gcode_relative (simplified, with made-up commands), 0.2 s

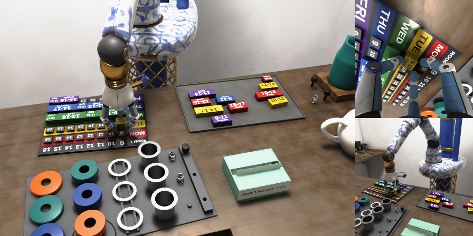R 540 -15 35, -6 -4 -100, 98 17 -7, 37, tips 0 -34 147, 20 12 146, -19 11 147. Base. Camera 1272 171 706, -75 -2 -66, -4 100 1

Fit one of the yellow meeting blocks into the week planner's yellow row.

G91 G1 X-0.1 Y0.0 Z6.9 A0.0 B0.0 C0.0 S39.2
M100 (thumb) 0.0 -3.8 -2.4
